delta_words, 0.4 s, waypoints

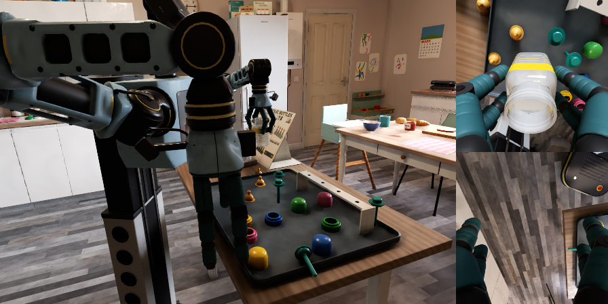R -23 199 327, 0 100 0, -16 0 99, 112, tips 19 -66 131, 19 66 131, -19 66 131, -19 -66 131. L 113 229 1032, 0 100 -2, 59 -1 -81, 48, tips 18 31 131, 19 -33 131, -19 -33 131, -19 31 131. Base. Camera 492, -1 29 96, 100 5 0

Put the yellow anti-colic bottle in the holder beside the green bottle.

R right 0 tipaway 0t500500500i500500500m500500500r500500500 L right 2 down 12 away 174 tipaway 1 ccw 24 close 15t500482495i500531490m500530490r500470490 B500500500
